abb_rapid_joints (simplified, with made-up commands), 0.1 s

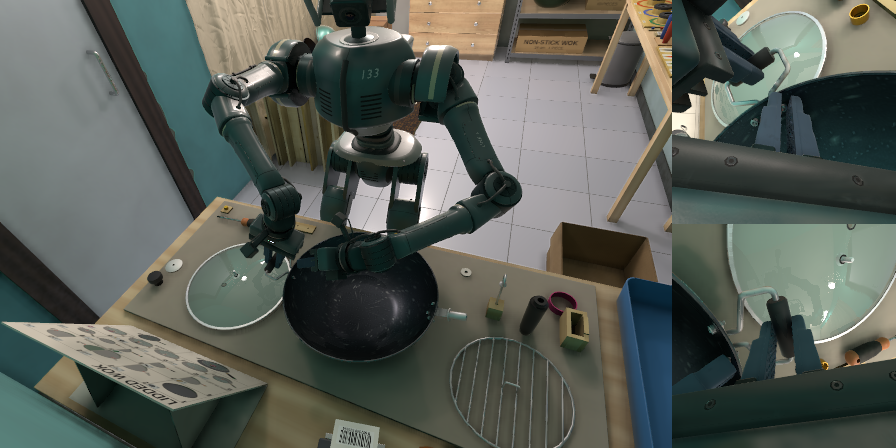R joints 105 -3 -125 63 -69 83 -123, 528 -47 110, 0 -32 -95, 1 -95 32, 17. L joints 58 36 -68 85 -62 52 -113, 506 23 99, 1 -88 -48, -69 34 -64, 7. Torso joints 350. Base. Camera 951 367 748, -63 -35 -69, -39 91 -10
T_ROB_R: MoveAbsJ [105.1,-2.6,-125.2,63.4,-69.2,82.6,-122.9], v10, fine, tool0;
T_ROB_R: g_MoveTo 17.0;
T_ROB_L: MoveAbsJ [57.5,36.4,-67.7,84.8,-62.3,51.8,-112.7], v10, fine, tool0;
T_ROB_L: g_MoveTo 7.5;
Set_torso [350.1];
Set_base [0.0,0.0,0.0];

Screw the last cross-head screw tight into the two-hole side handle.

T_ROB_R: MoveAbsJ [105.1,-2.5,-125.0,63.4,-69.1,82.4,-123.1], v20, fine, tool0;
T_ROB_R: g_MoveTo 0.2;
T_ROB_L: MoveAbsJ [57.8,36.0,-68.2,84.7,-62.6,52.0,-112.2], v40, fine, tool0;
T_ROB_L: g_MoveTo 14.5;
Set_base [-0.1,0.1,0.0];
